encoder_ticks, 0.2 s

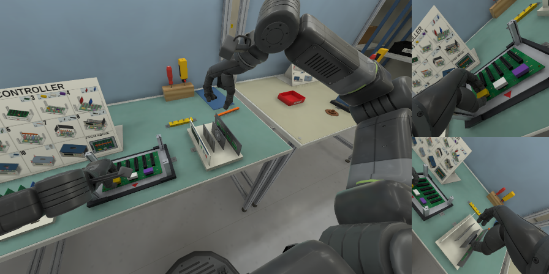R joints 106 60 -70 116 87 -85 37, 439 -220 272, 0 0 -100, 94 34 0, 46, tips 15 16 124, 24 77 125, 6 78 125, -10 40 66, -21 40 60. L joints 82 49 -92 129 34 -81 86, 444 148 39, 11 0 -99, -99 -1 -11, 10, tips 14 -34 124, 23 -59 125, 6 -60 125, -10 -41 59, -21 -40 54. Torso joints 270. Base. Camera 95 -33 503, 65 -29 -70, -38 -92 2
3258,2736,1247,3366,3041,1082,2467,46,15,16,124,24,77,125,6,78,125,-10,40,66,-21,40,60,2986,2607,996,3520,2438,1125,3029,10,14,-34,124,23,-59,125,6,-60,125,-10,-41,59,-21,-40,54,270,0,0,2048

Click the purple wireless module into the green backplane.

3259,2735,1247,3363,3042,1081,2466,46,15,17,124,24,77,125,6,78,125,-10,40,66,-21,40,60,2980,2606,991,3516,2437,1129,3029,0,17,-55,116,21,-49,121,5,-49,120,-10,-42,57,-21,-40,52,270,0,0,2048
